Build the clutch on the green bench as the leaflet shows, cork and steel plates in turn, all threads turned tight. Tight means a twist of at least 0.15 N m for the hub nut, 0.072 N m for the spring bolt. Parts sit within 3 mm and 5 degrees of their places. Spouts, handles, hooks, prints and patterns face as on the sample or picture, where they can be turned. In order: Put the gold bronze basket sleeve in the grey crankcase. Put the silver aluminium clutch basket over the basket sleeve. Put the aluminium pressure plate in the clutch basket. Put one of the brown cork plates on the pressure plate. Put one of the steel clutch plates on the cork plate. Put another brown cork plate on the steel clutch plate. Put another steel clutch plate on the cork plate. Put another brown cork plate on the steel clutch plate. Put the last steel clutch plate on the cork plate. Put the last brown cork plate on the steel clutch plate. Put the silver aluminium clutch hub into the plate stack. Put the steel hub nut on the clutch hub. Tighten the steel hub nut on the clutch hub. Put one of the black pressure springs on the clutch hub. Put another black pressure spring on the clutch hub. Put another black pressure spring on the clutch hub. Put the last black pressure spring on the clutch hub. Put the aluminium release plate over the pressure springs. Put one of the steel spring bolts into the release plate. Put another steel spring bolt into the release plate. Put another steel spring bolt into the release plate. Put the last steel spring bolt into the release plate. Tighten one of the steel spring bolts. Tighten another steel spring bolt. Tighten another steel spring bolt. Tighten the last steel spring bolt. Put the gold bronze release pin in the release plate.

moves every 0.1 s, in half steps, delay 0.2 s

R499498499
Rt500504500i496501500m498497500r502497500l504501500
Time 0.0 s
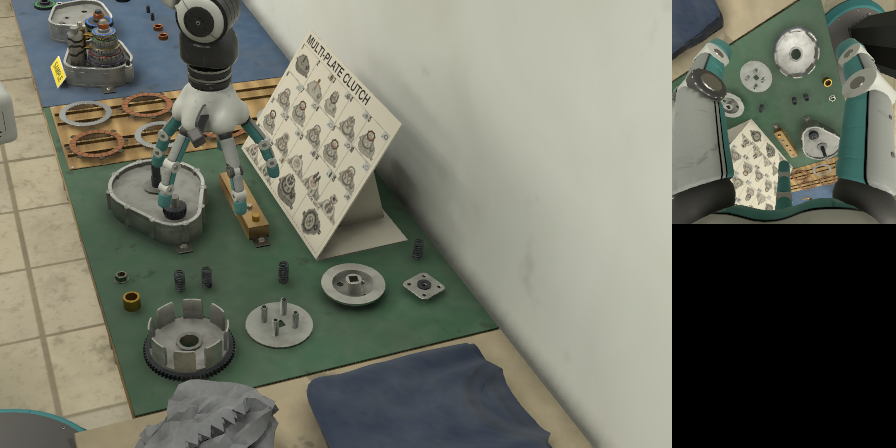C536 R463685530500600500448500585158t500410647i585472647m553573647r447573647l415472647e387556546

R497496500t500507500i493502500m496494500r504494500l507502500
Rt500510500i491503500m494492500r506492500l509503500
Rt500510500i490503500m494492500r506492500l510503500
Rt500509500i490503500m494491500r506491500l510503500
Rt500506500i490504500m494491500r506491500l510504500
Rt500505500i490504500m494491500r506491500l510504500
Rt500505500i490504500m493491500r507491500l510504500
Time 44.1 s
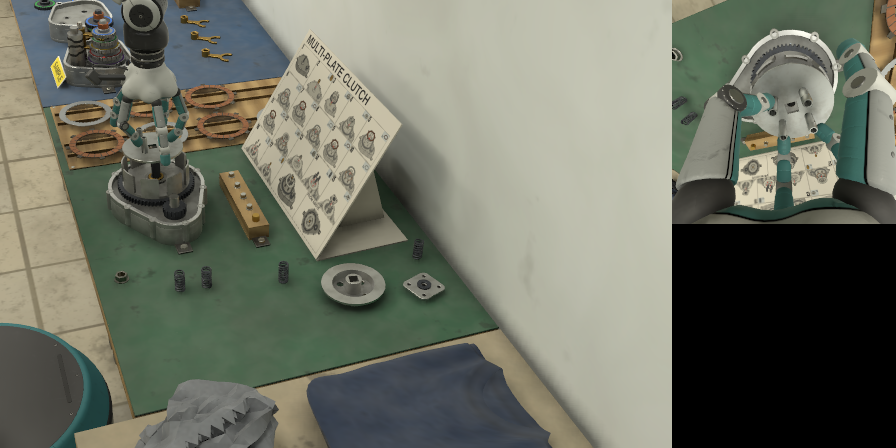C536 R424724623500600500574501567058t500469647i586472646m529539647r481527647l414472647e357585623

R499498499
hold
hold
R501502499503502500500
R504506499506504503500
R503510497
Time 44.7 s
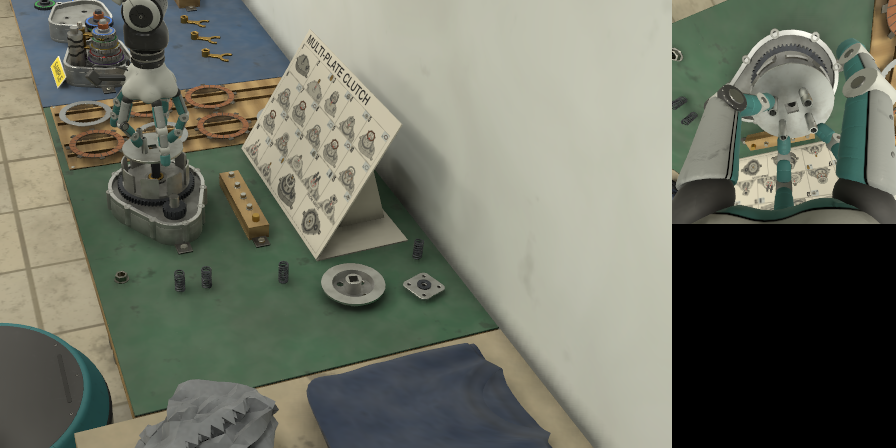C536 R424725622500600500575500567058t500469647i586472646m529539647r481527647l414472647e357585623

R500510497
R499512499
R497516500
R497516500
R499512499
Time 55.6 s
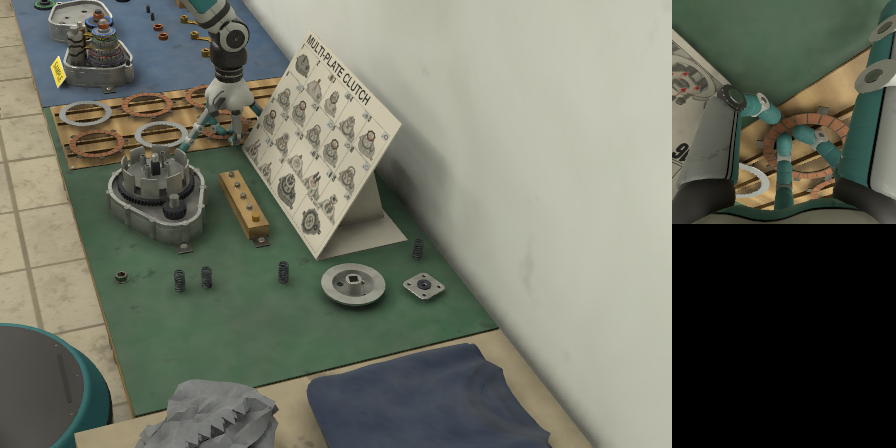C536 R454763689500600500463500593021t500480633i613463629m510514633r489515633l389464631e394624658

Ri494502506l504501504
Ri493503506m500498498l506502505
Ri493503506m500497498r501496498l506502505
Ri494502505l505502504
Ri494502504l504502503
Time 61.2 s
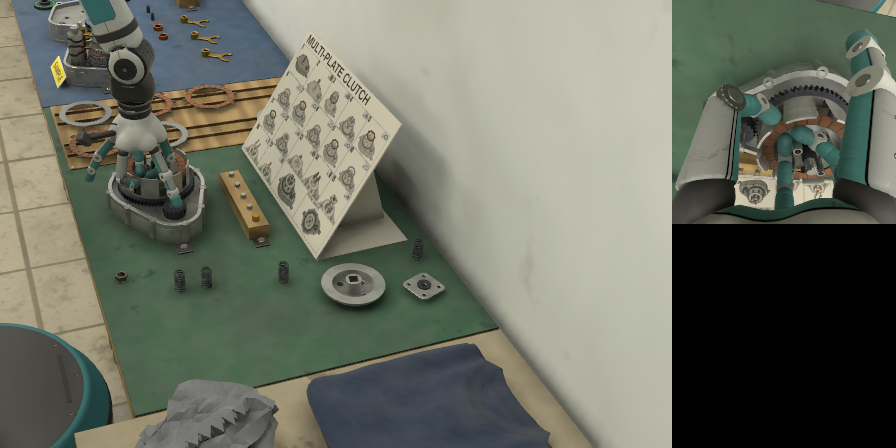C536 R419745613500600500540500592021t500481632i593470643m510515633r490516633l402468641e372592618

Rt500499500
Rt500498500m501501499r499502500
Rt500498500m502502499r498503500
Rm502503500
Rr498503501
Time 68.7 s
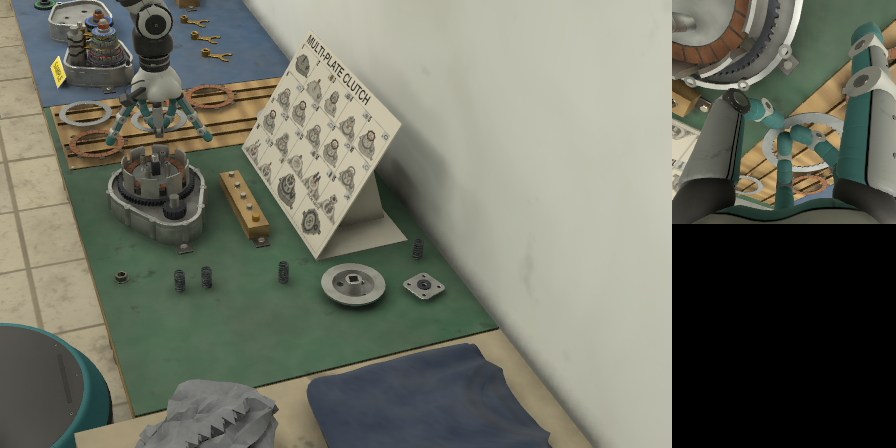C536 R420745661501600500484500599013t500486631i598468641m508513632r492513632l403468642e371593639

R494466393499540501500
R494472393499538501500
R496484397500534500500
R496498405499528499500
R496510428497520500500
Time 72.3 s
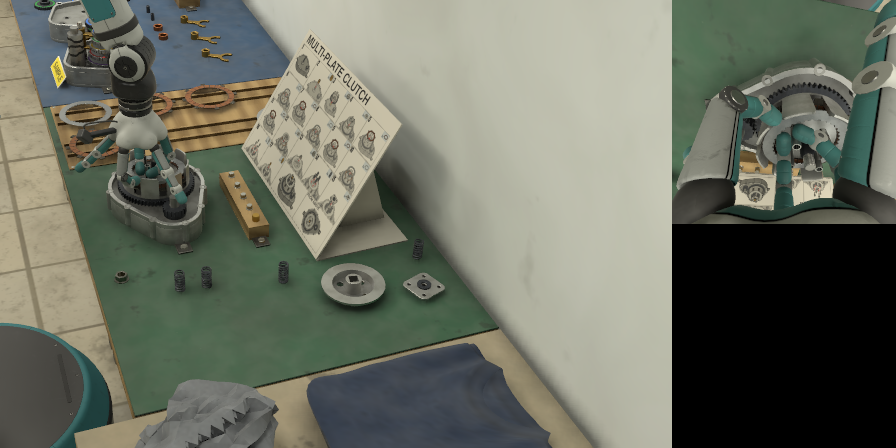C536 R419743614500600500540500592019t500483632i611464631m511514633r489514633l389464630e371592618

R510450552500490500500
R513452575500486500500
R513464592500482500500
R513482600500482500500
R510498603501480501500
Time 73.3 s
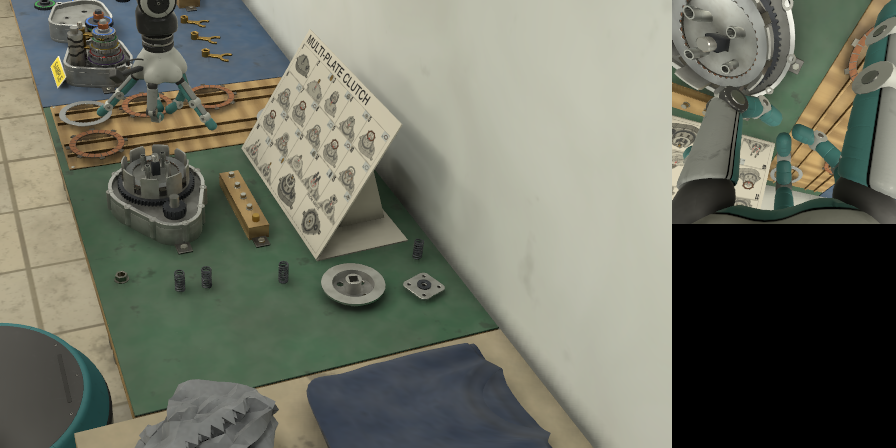C536 R424731656500600499513501599019t500483632i611464630m510514633r490514632l389464630e363588634

R507510603503476500500
R507510603503476500500
R510514603503476500500
R514518602501478499500
R523528593501478499500
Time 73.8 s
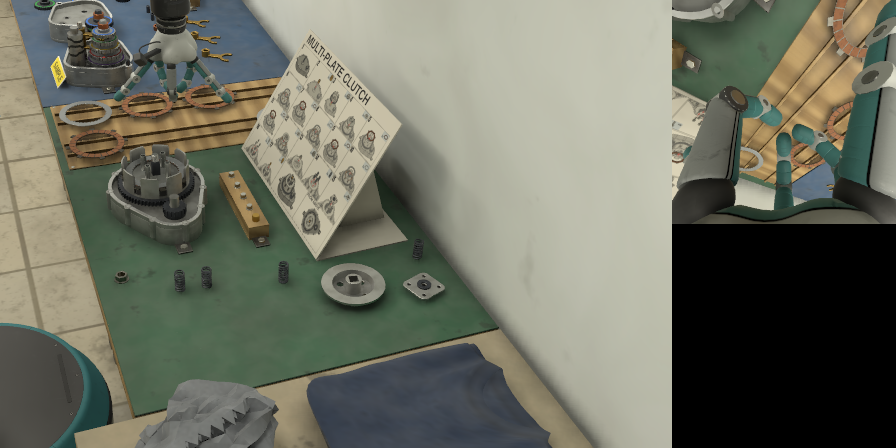C536 R426735684500600499491501600019t500483632i611464630m510514633r490514632l389464630e369594648

R531536588503478500500
R541546581501480501500
R547550572501482499500
R544548564501484499500
R538542552501488499500
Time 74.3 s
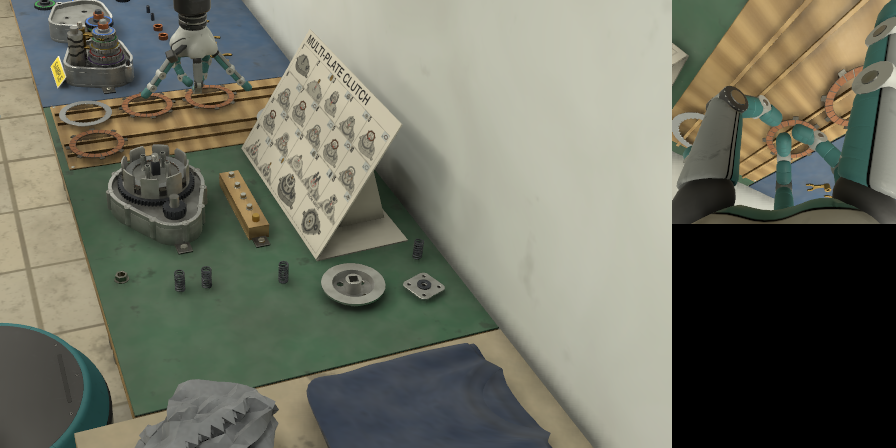C536 R434745709500600499471501596019t500483632i611464630m510514633r490514632l389464630e377608663

R530532541501492499500
R521524530501494499500
R511512514
R503502503
hold
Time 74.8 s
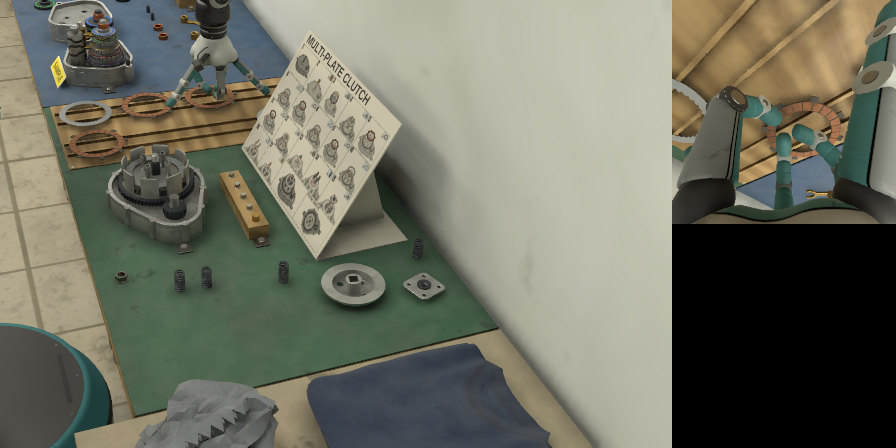C536 R443755722500600499462501593019t500483632i611464630m510514633r490514632l389464630e384623672

hold
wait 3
R500496497
hold
hold
hold
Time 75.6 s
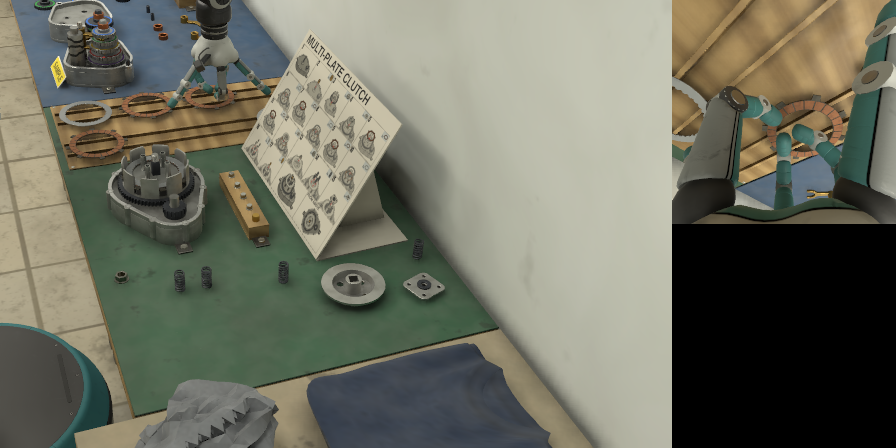C536 R443755722500600500463501593019t500483632i611464630m510514633r490514632l389464630e385624672

R499508499501500501500t500496500m502503499r498503500
R497516500t500493500m505505499r496506500
R500524500t500492500m505506500r496506500
R500528500t500495500
R499524499
R499516499
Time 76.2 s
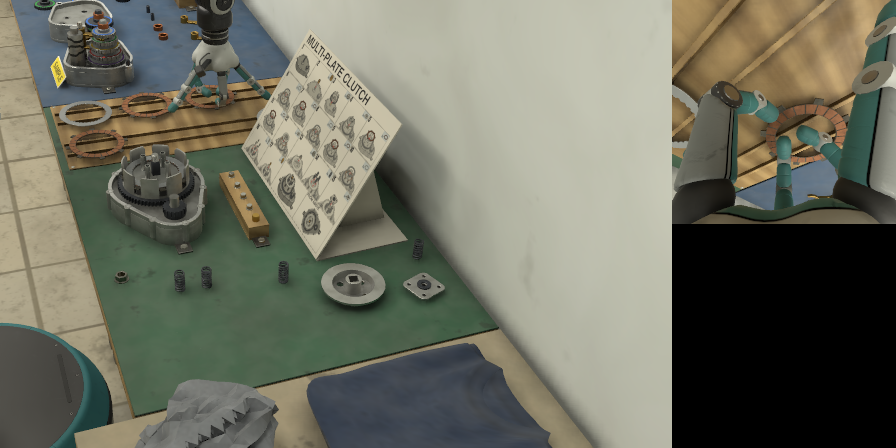C536 R443759722500600500463500593031t500476632i611464630m514519632r486519632l389464630e386626673

R497512497
R497510497
R500504497
R500500497
hold
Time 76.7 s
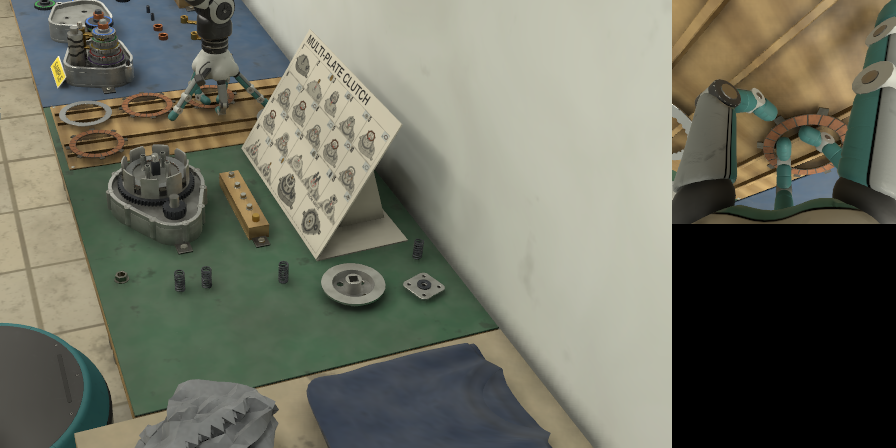C536 R443763722500600500463500593034t500475632i611464630m515520633r485520632l388464630e387629674

hold
R499498499l498499498
hold
R497498497l498499497
Rl500500499
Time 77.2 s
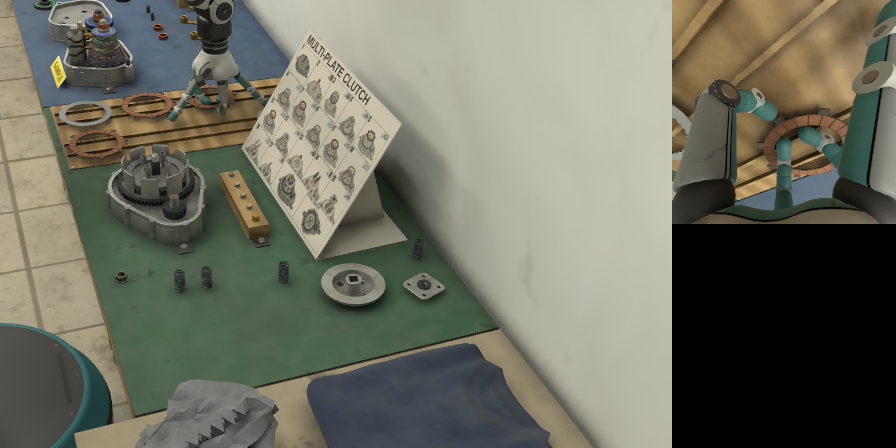C536 R443763722500600500463500593034t500475632i611464630m515520633r485520632l388463630e387630674

hold
Rl501501501
Rl501500501
hold
Rl499500499
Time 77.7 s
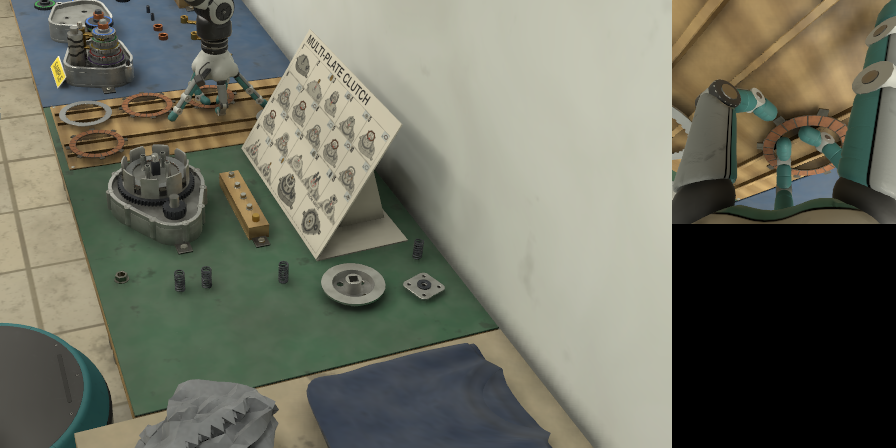C536 R443763722500600500463500593034t500474632i612464630m515520633r485520632l390464632e387629674

hold
Ri501500499m499499500l495499495
Rt500504500m497497500r502497500l496499496
Rt500505500m497496500r503496500
Rm497496500
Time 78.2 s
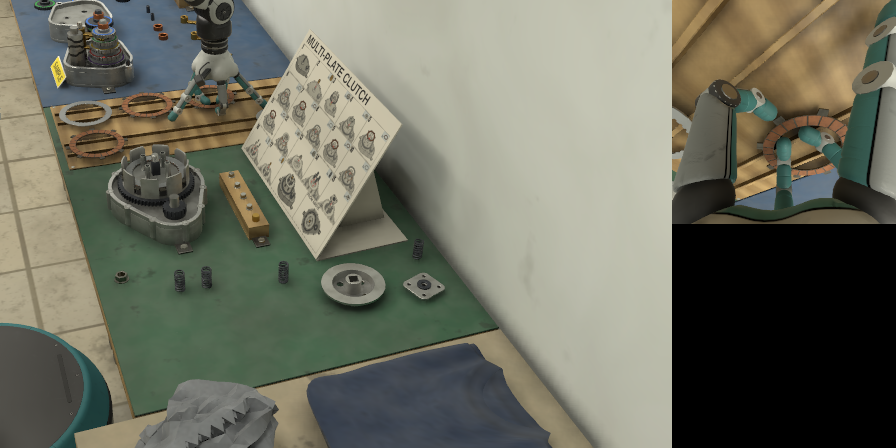C536 R443763722500600500463500593034t500474632i611464630m515520633r485520632l391465633e387629674

Rt500504500m497496500r503496500
Rt500504500m497496500r503496500
Rt500499500m499498500r503496500
Rm501500500r501498500
Rt500502498m499498498r500499498l498499498
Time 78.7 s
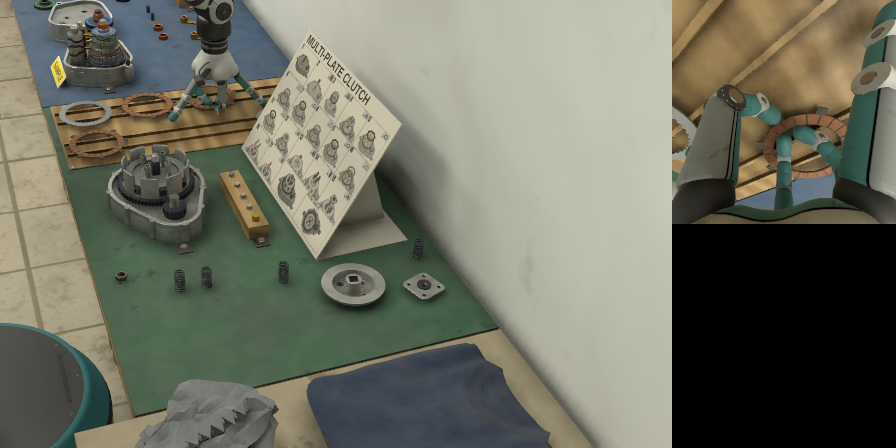C536 R443763722500600500463500593022t500481633i610464631m510515633r489515633l390465632e387629674

Rt500505498i499500501m498497498r501498498l501500501
Ri496501504m498497498l504501503
Ri494502505l505501504
Ri494502505l506502505
Ri495502504l506502505
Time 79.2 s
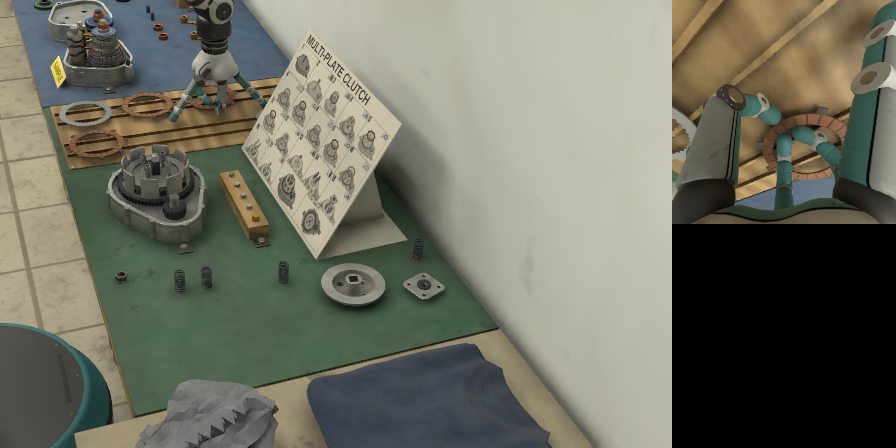C536 R443763722500600500463500593021t500481633i608465634m510515633r490515632l392465633e387629674

Ri496501503l506502504
Ri498501501l503501502
Ri498501501
R499494499i498501501l505501503
R499484499i496501503
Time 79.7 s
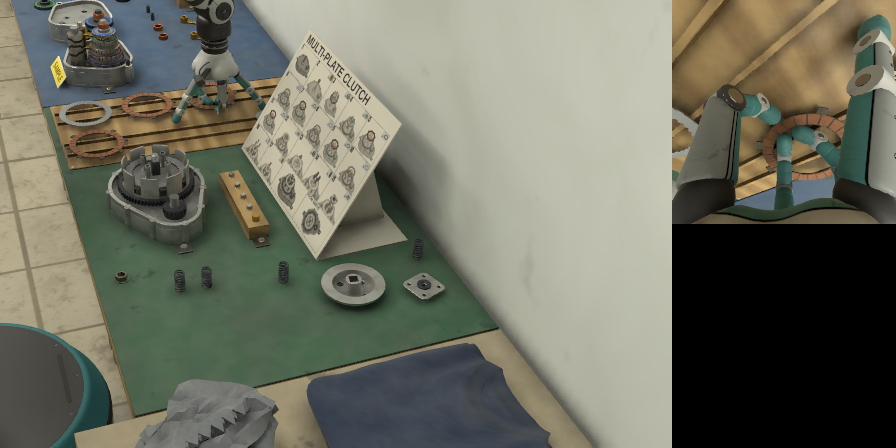C536 R443763722500600500462500593021t500481633i601467639m510515633r490515633l396467637e387629674

R499476493i495502503l506502504
R499474484500502500500i496501502l505502503
R497474472500506500500
R496470462500506500500t500504497i498501501l503501502
R493458445501510501500i498501501l503501502
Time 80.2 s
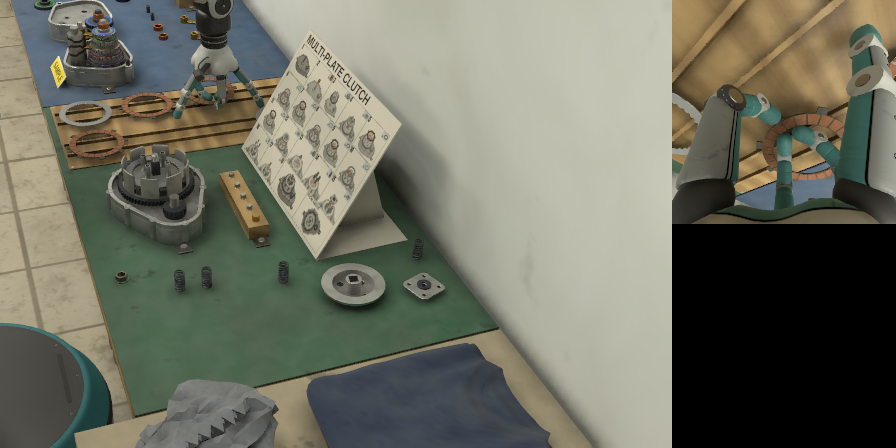C536 R443759720500600500464500593021t500481633i596469642m510515633r490515633l403469641e386626673

R490448425501514501500
R487446408500518500500
R483450401500520500500
R479460397500522500500
R476468394499524501500
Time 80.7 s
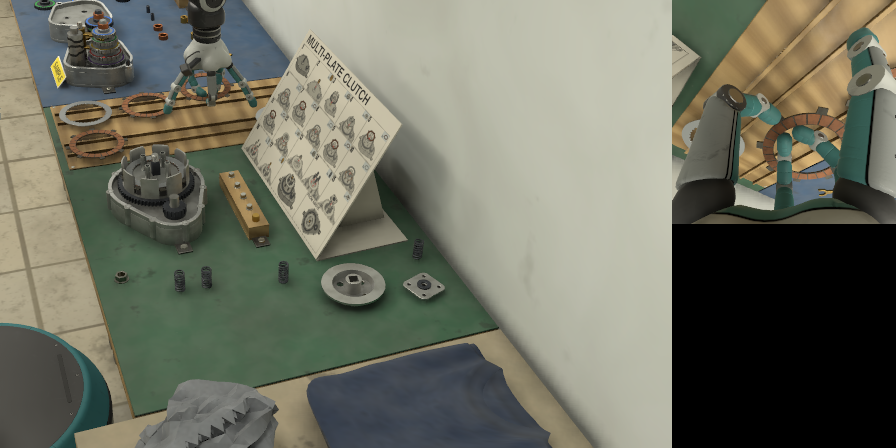C536 R440747702500600501475499597021t500481633i594470643m510515633r490515633l406470643e383613663

R472476393499524501500
R470478394499524501500
R470478394500526500500
R470478391500526500500
R470478391497526500500
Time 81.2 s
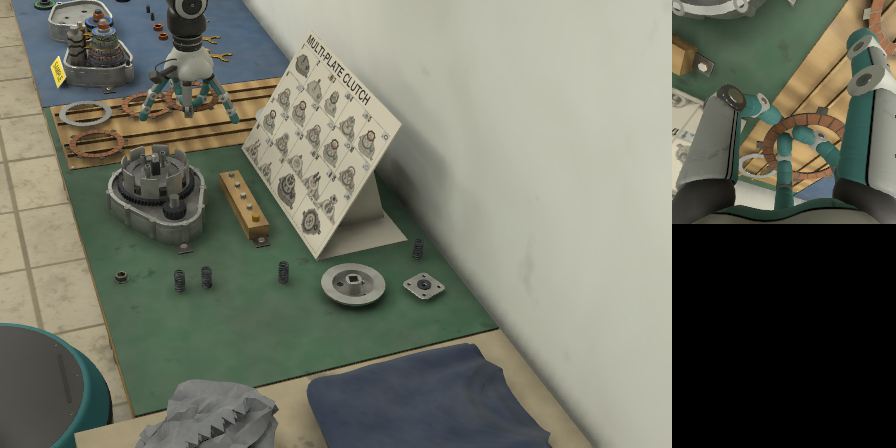C536 R434740674500600501498499600020t500481633i594470643m510515633r490515633l406470643e376599647

R472478393497524500500
R472478393499524501500
R472480393500524500500
R470482394500522500500
R469484393499520501500
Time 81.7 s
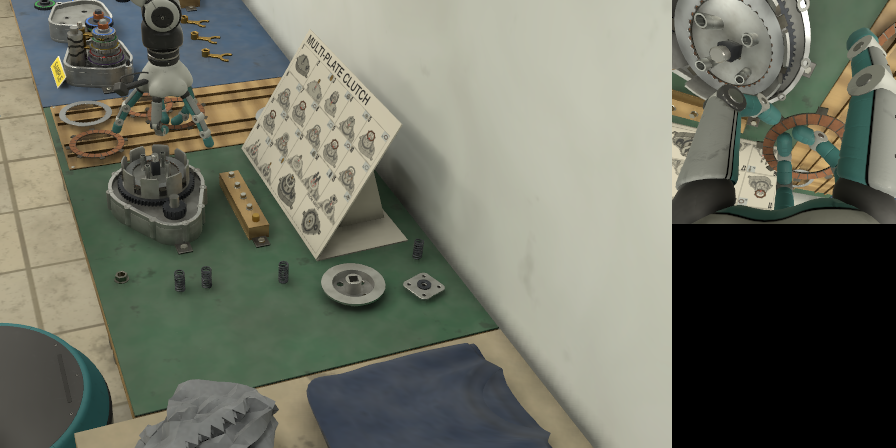C536 R426735645500600501521499598020t500481633i594470643m510515633r490515633l406470643e368591633

R473492400499518501500
R477500409497516500500
R482508428497512500500
R487512445500508500500
R490510467
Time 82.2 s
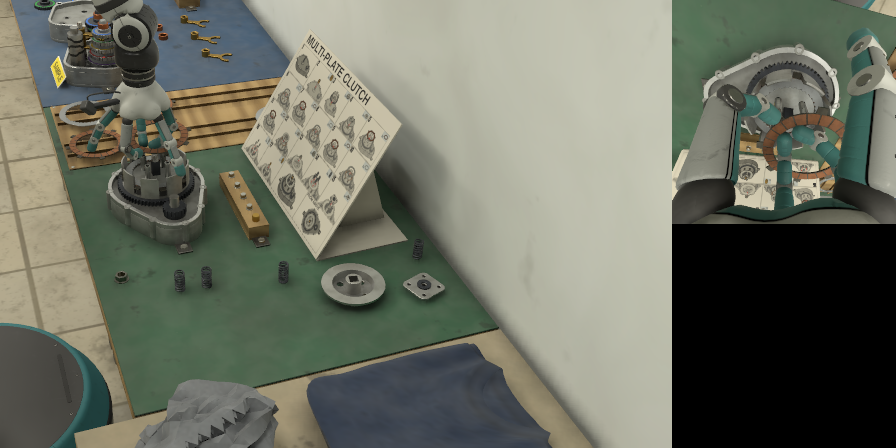C536 R420733619500600501538499593020t500481633i594470643m510515633r490515633l406470643e361587622

R496502487
R499498499497500500500
hold
hold
Rt500504497r500497499l500500499
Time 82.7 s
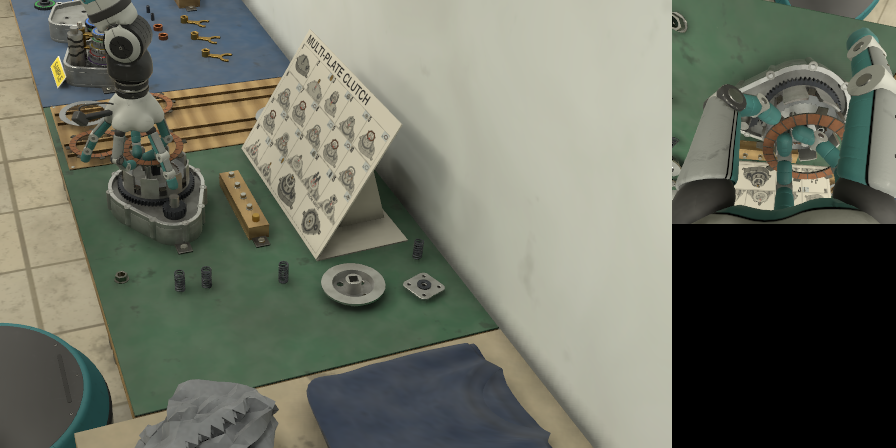C536 R418735613500600500540500592020t500481633i594470643m510515633r490515633l406470643e362587619

hold
hold
R499500501
hold
hold
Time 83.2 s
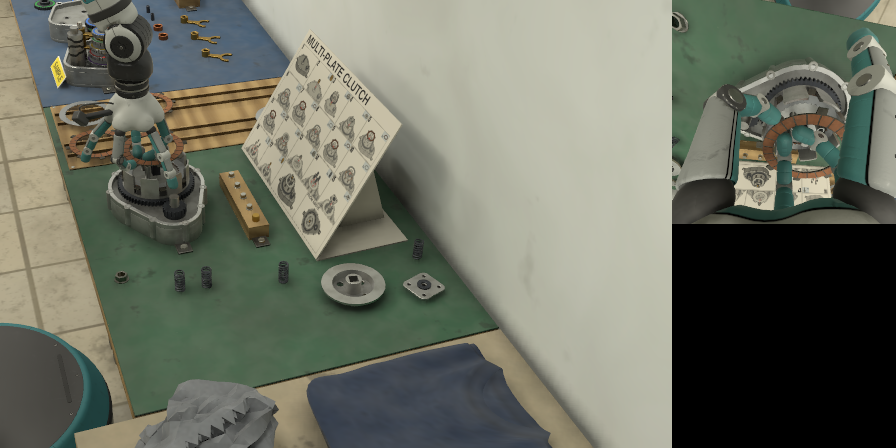C536 R418735613500600500540500592021t500481633i594470643m510515633r490515633l407470643e362587619

R501512499
R503524500
R501528499
R499526499501498499500
R499524499
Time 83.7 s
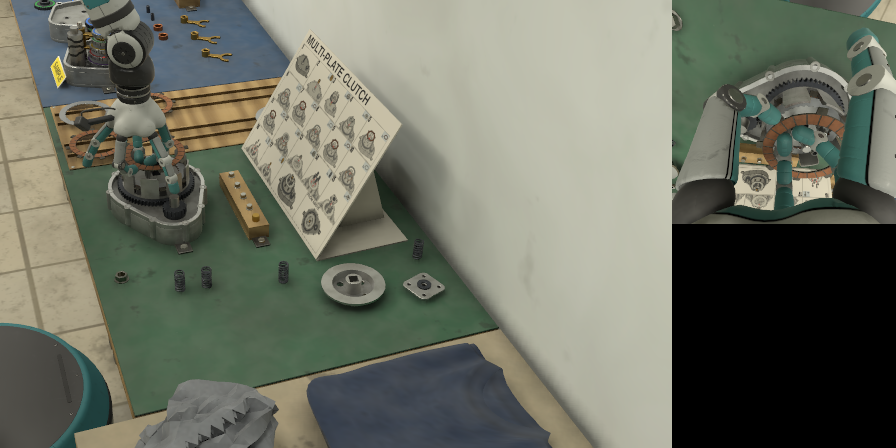C536 R419738614500600500540500592021t500481633i594470643m510515633r490515633l406470642e365588619

R499520499
R499518499
R499516499
hold
R500502500m500498499l500500501
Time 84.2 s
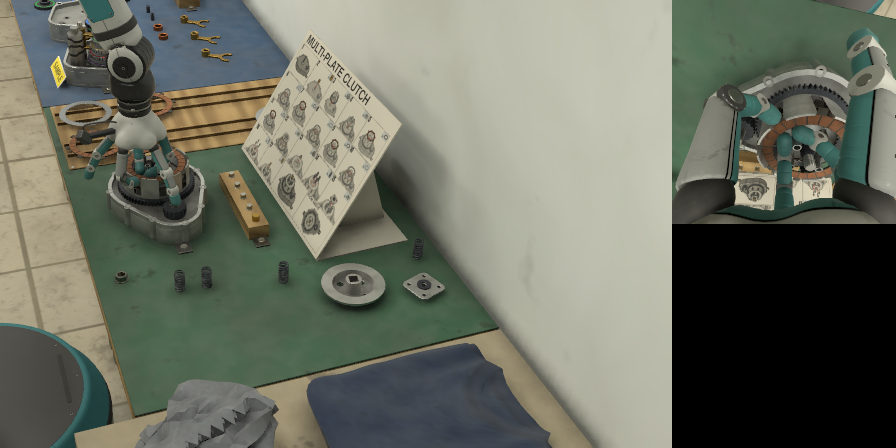C536 R419744613500600501539499592021t500481633i594470643m510515633r490515633l406470642e371592618

hold
hold
Rt500503497r500498499l501500500
Rt500501499m500499500r500499500
Rt500499500m500501500r500501500l499500499
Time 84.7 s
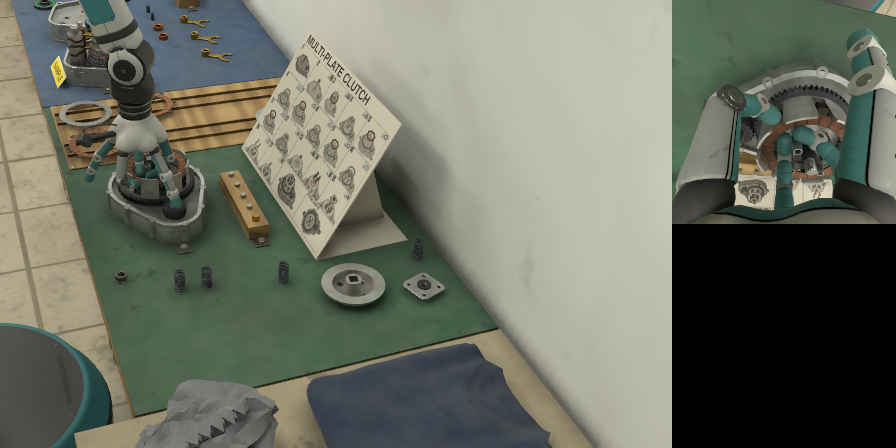C536 R419745613500600501539499592021t500481633i594470643m510515633r490515633l406470643e372592618

Rr499501500
Rt500499500m501501500
Rt500498500m501502500r499502500
Rt500497500m502503500r498503500
Rt500497500m503503500
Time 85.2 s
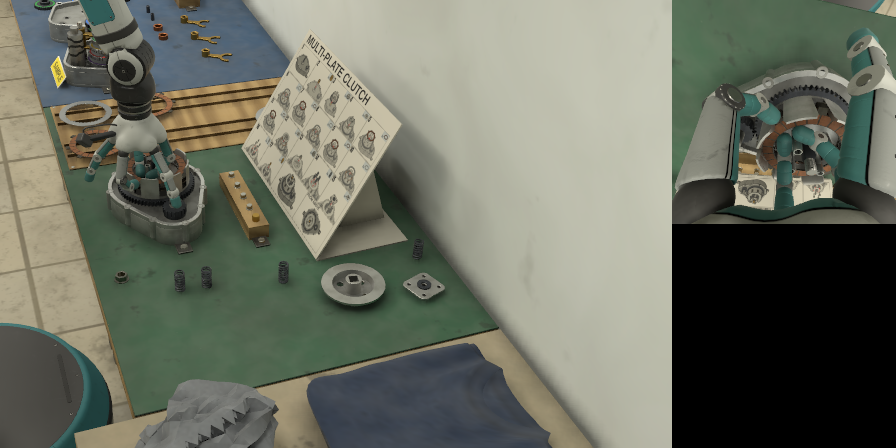C536 R419745613500600501539499592022t500480632i594470643m510515633r490515633l406470642e372592618

Rm503503500r498503500
Rt500501500
Rm501503501r498503501
Rt500501500
hold
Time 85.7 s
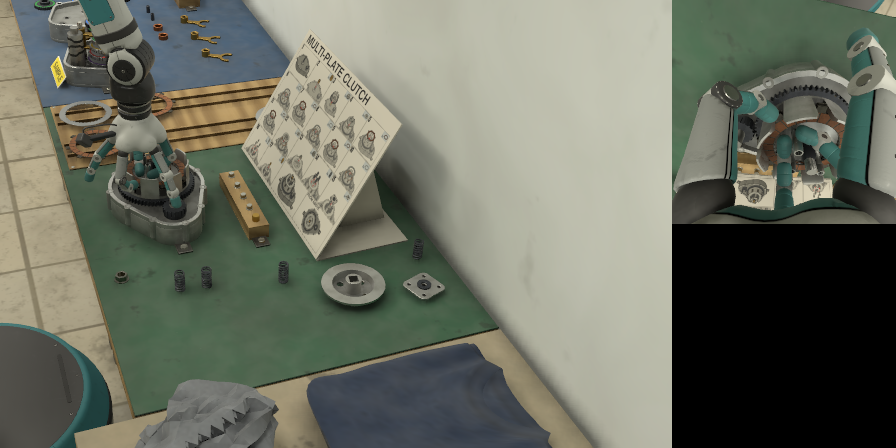C536 R419745613501600501539499592027t500477632i594470643m513517632r488517632l406470642e372592618

hold
R499484501
R497468503m500502501r500502501
R492460514499498501500
R482458530499492501500i504498497m500499500r501500500l496498498
R472456557500482500500i510497494r501499499l491497494
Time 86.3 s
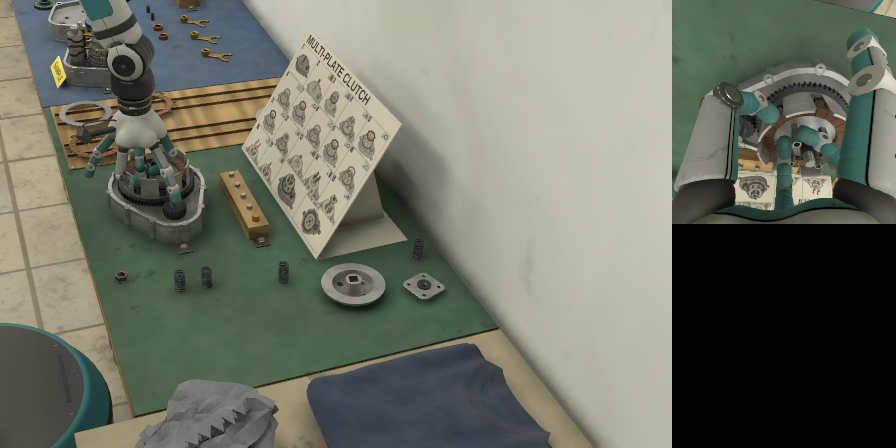C536 R419742614501600501539499592030t500478632i594470643m513519633r487519633l406470642e369590618

R465456578500476500500i513496491l489496492
R460468590500470500500i513496491l488496491
R462482595500468500500i509497493
R466502599501464501500i506498495l494498496
R470518600501462501500i504499497l496498496
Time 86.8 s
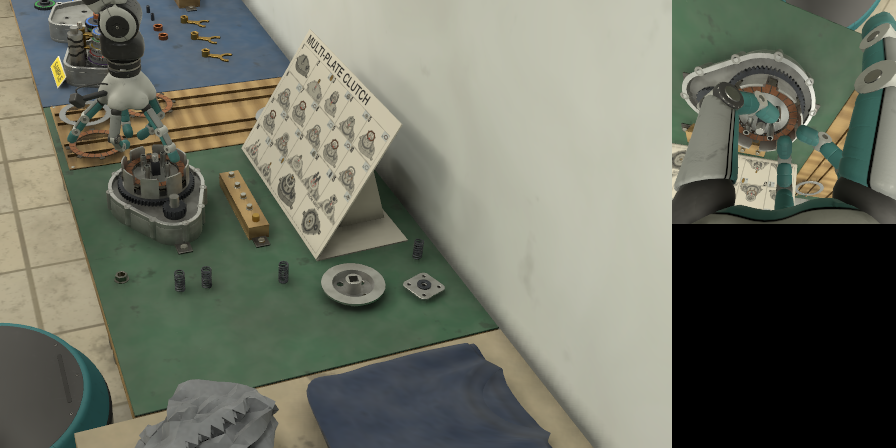C536 R412731630501600500523500597029t500478632i606466635m513519633r487519632l395466635e355584625

R469530599503462500500
R465534595503464500500
R458534590501464501500
R453534589501462501500l498500498
R449536588503462500500
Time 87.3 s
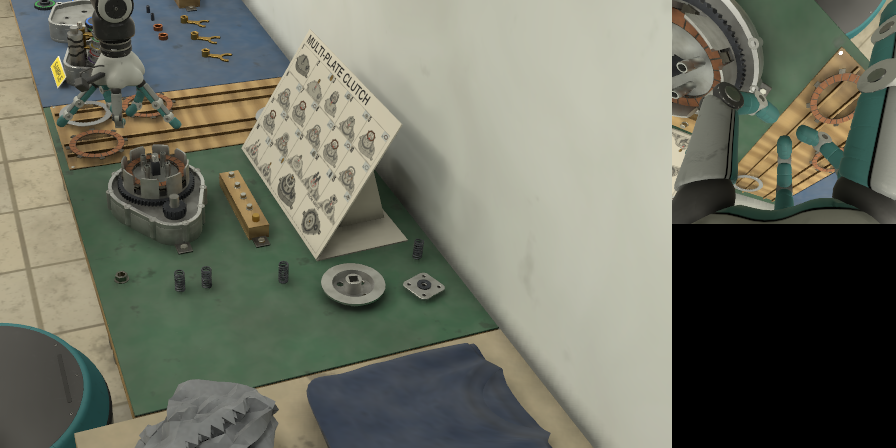C536 R403736656501600499489501599029t500478632i613464629m513518633r487518632l391464633e355585636

R445540583503464500500i500499500l498500498
R443542582503466500500
R448542581503468500500
R455540576501474501500
R463536568501478501500
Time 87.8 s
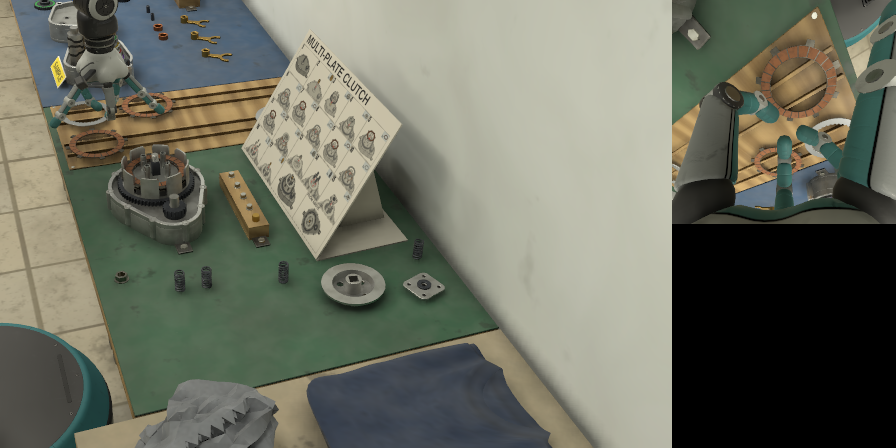C536 R389746680501600500457501590029t500478632i613463629m513518633r487518632l394466635e358590652

R472528554503484500500
R480520537503490500500
R489510520
R496502504500498500500
Rl495498496
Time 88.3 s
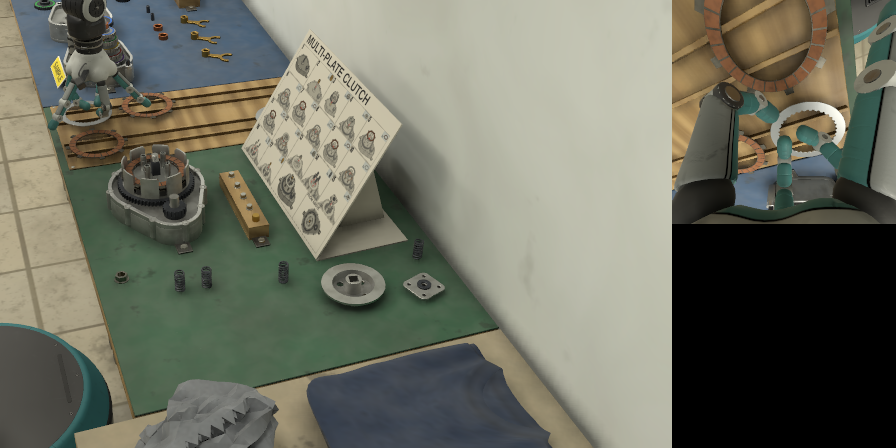C536 R380755696500600500442500581029t500478632i612463630m513518633r487518632l394466636e357597666

hold
hold
Rl496499497
R499506499l496499496
R494518500501498501500
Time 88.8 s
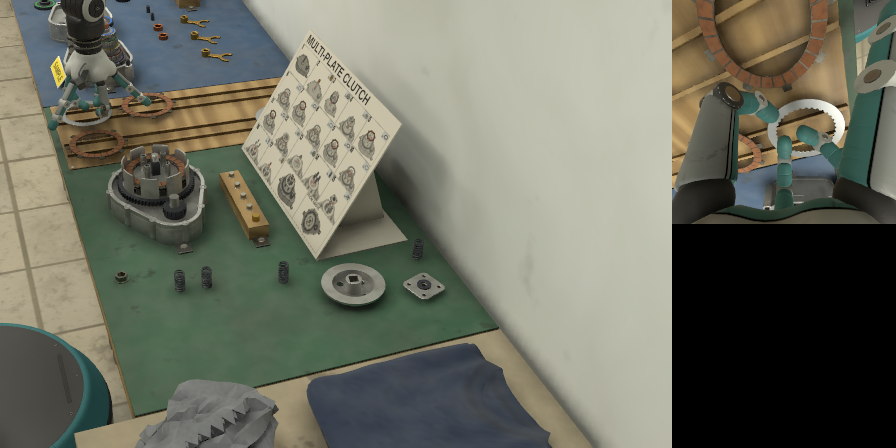C536 R379755697500600500441500581029t500478632i612463630m513518633r487518632l391465633e357598667

R494528500
R497530500
R497526497
R497520497
R500512497
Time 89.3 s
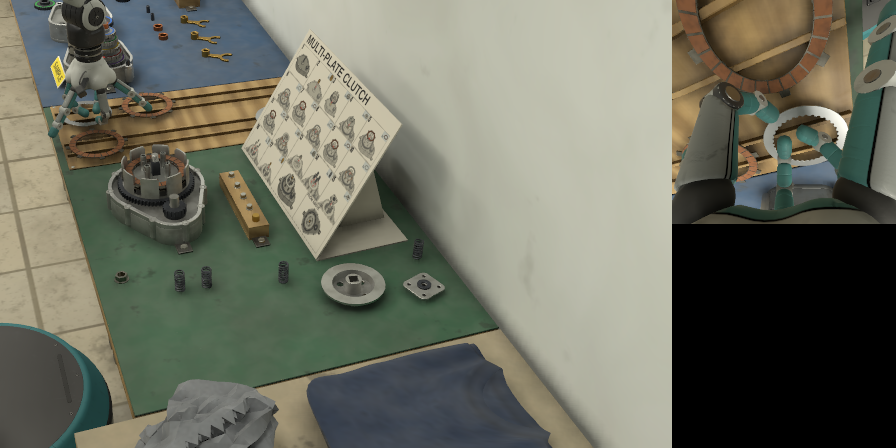C536 R378761698500600500440500580029t500478632i612463630m513518633r487518632l388464629e360601671

R500506497
Rr499500502
Rr498501503
hold
hold
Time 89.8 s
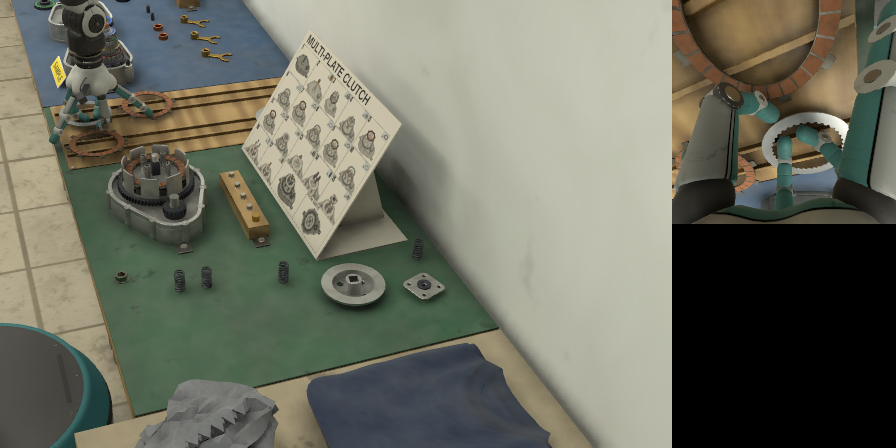C536 R378764698500600501440499580027t500478632i612463630m513518633r488517631l387464629e361604673

R497506494r497501504
Rr497502504
Rr496502505
hold
hold
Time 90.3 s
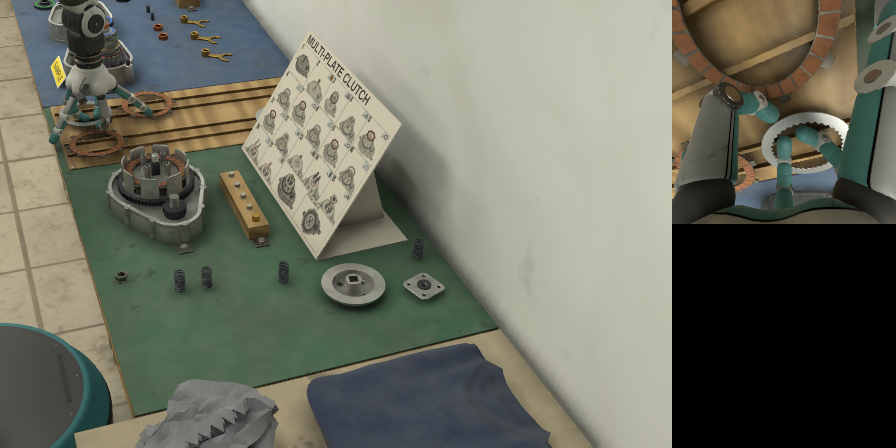C536 R378764698500600501440499580027t500478632i612463630m513518633r488517631l387464629e361604672

Rt500503500m498497500r500499503
Rt500505500m497496500r501498502
Rm497496500r502498502
R499506493t500504500m497496500r501498502
Rt500504500m497496500r501498502
